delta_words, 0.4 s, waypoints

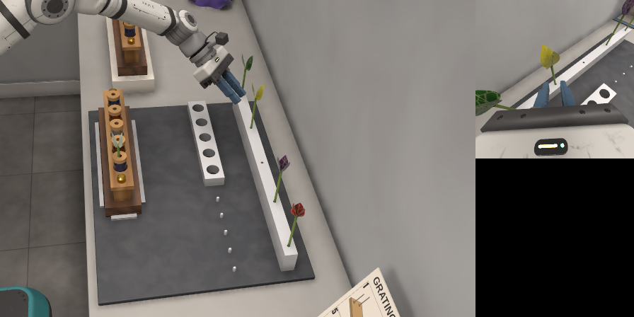R 92 991 1226, 70 64 -31, -40 0 -91, 22. Base. Camera 1154, 7 70 71, 100 -9 0

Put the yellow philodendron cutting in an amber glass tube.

R right 39 down 11 near 14 tipnear 1 ccw 1 tipleft 1 B500500500
